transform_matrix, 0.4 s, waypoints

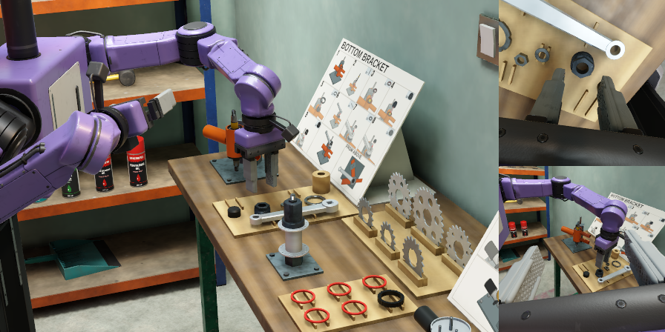R 363 -306 1215, 16 99 -7, 95 -13 29, 94. L 526 -2 943, 0 0 -100, -76 -65 0, 40. Camera 697 -1582 1645, -11 92 -38, 99 11 -4
right matrix: -0.275 0.949 0.156 0.363 0.111 -0.129 0.985 -0.306 0.955 0.288 -0.070 1.215; gripper: 0.094
left matrix: 0.646 -0.764 0.003 0.526 -0.764 -0.646 -0.004 -0.002 0.005 0.000 -1.000 0.943; gripper: 0.040

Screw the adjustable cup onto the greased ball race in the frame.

right matrix: -0.275 0.949 0.156 0.363 0.111 -0.130 0.985 -0.306 0.955 0.288 -0.070 1.215
left matrix: 0.650 -0.760 0.001 0.525 -0.760 -0.650 -0.002 -0.003 0.002 0.000 -1.000 0.899
